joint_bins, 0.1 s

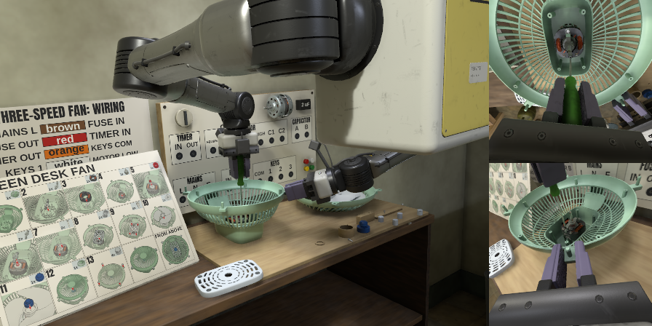R joints 39 55 -87 119 -48 -30 -79, 435 -139 133, 74 62 -26, 64 -76 0, 16. L joints 87 7 -106 82 89 -73 55, 524 -42 191, 0 0 -100, -35 -94 0, 19. Torso joints 429. Base. Camera -314 591 431, 77 -60 -20, -62 -78 -6

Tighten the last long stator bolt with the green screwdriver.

127 128 128 127 127 128 129 24 127 128 128 127 127 128 173 32 129 128 128 128
